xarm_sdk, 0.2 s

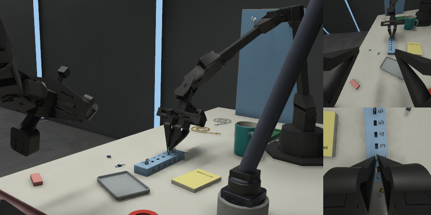R 307 -139 44, -3 47 -88, 100 7 1, 3. L 304 164 209, 31 -89 -34, -94 -24 -23, 66. Camera -307 598 367, 65 -73 -21, -75 -67 2
right.set_servo_cartesian([307.2, -139.2, 43.8, 179.6, -28.4, 94.3])
right.set_gripper_position(45)
left.set_servo_cartesian([304.2, 164.3, 208.6, -145.8, -65.8, -107.5])
left.set_gripper_position(850)

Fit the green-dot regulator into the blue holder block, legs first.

right.set_servo_cartesian([308.9, -132.5, 60.4, 180.2, -28.0, 93.3])
right.set_gripper_position(0)
left.set_servo_cartesian([304.3, 164.3, 208.6, -145.7, -65.8, -107.6])
